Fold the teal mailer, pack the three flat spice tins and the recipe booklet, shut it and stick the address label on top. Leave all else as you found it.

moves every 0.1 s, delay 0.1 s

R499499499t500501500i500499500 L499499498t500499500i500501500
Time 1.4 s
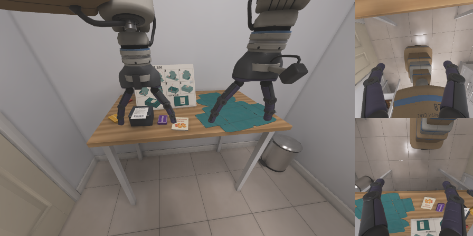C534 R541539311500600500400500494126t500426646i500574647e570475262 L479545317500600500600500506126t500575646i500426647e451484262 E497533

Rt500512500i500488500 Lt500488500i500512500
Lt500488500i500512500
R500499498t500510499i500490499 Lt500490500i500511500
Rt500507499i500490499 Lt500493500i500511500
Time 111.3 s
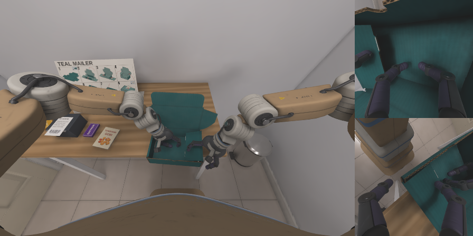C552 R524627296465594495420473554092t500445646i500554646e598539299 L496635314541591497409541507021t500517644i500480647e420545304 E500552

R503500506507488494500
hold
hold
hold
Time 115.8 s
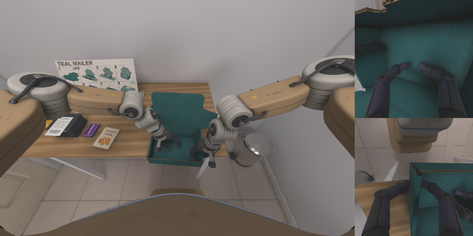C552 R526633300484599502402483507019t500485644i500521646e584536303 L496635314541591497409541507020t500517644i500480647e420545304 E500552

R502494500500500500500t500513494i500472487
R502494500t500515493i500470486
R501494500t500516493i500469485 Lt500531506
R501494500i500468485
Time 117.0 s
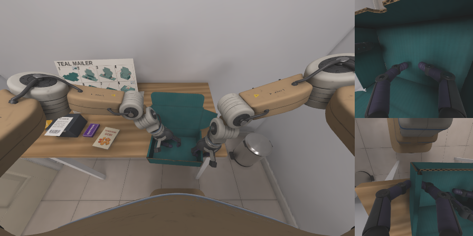C552 R527631300484599501402484507003t500489644i500509644e584535303 L496635313541591497409541507021t500518644i500480647e420544303 E500552

hold
Rt500525485i500468480
R499494499t500526484i500467478
R499493499t500527483i500466477
R499493499t500528483i500465476
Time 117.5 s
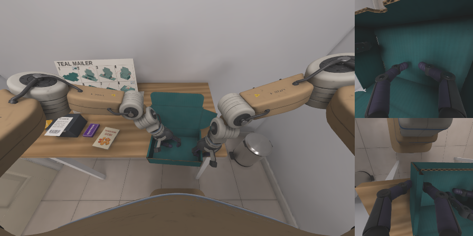C552 R527631300484599502402484507003t500490644i500510644e584535303 L496635314541591497409541507021t500518644i500480647e420544303 E500552

R499493499t500528482i500464475
hold
Rt500529482i500463474
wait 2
R500499500500500502500 L497502498
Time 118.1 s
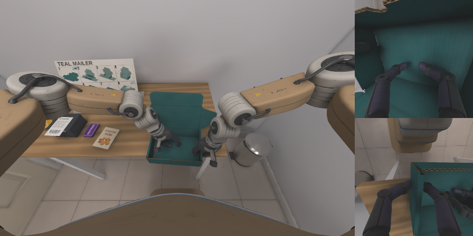C552 R527630300484599501402484507003t500491644i500510645e584534303 L495635314541591497409541507021t500517644i500480647e420544303 E500552

R501502499500500504500 L498492498500499500500
R503502499501500505500 L501480497500498498500
R503500498501500505500 L506469497501496496500t500517502
L514464497501491490500t500493500
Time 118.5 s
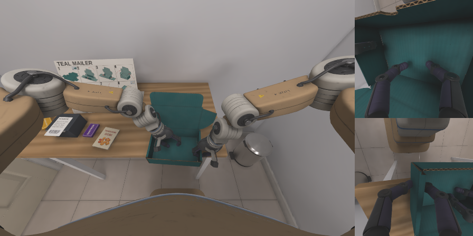C552 R527631300478598502403478507002t500492644i500511645e590536301 L496629313542591498410542505048t500545649i500480647e418541303 E500552

L519466497502485484500t500478498
L521469497502483482500t500478497e480506495
R499499499 L524470498502482482500t500486497
L533476499502485484500
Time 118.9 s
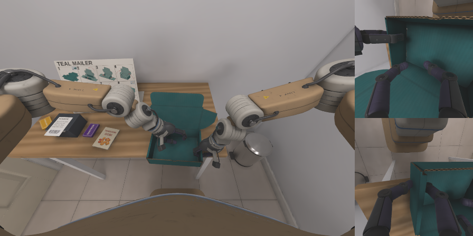C552 R527631299477597502403477507002t500492644i500511645e591536301 L505614313560580511421561489027t500524647i500480647e411542301 E500552

L541482501501489487500
L546490502501494493500
L544498502
L534504501e534506502
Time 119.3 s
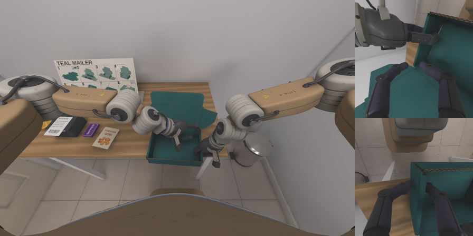C552 R527631299477597502403477507002t500492644i500511645e590536301 L523608314568570521433572479024t500521646i500480647e423546303 E500552

L519509499e519506500
L507511498e507507499
L500512498e502510498
L497512498e497509498
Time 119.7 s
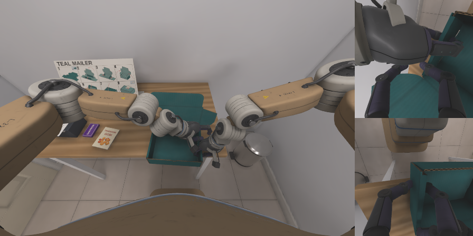C552 R527631299477597502403477507002t500492644i500511645e590536301 L530612314568570521433572480024t500521646i500480647e428550303 E500552

L495513498e496508498
R500500499 L494512498
R500501499 L494513498500499500500
R500501499 L496510498t500509503
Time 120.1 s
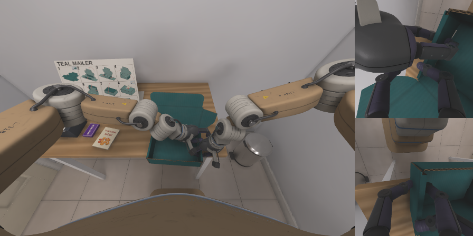C552 R527632300477597502403477507002t500492644i500511645e590537301 L529617314569569522434572480014t500511643i500480647e427553302 E500552

Lt500515505
L498505499t500519507
Lt500521507
Lt500524507
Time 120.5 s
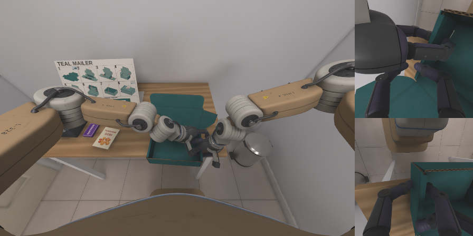C552 R527632300477597502403477507002t500492643i500511645e590537301 L529618314569569522434572479012t500508641i500480647e427553302 E500552

Lt500526507
Rt500526483i500460473 Lt500528508
Lt500530508
Lt500531507
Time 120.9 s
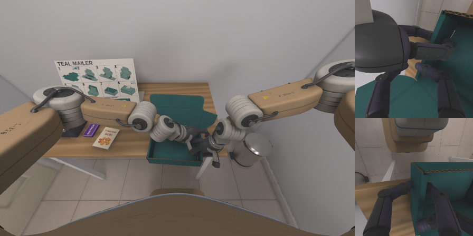C552 R527632300477597502403477507002t500492643i500511645e590537302 L529617314569569522434573479014t500511643i500480647e427553302 E500552

Lt500533506
Lt500534506
L499502499t500535506
R499499499 L500493499t500536506
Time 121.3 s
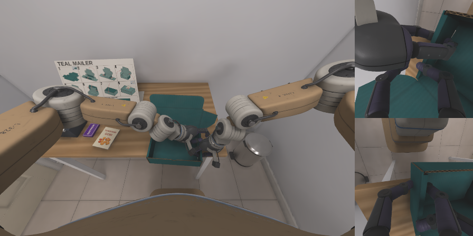C552 R527632300477597502403477507002t500493643i500512646e590537302 L529616314569569522435573479017t500514644i500480647e427552303 E500552

L501483499t500534505
Ri500460471 L501475498t500528502
L492474498t500517500
L479476497t500498500
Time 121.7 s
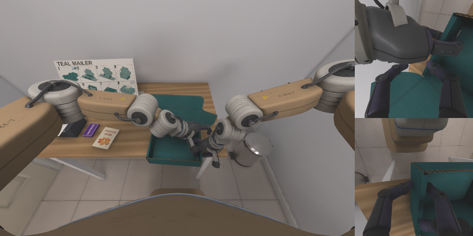C552 R527632300477597502403477507002t500493643i500512646e590537301 L530608314569569522434572479049t500546649i500480647e427546303 E500552

L464484497t500478499e466486498
L453493497t500476498e453490494
L452506499499499501500t500483497
L456518503498498504500t500492498
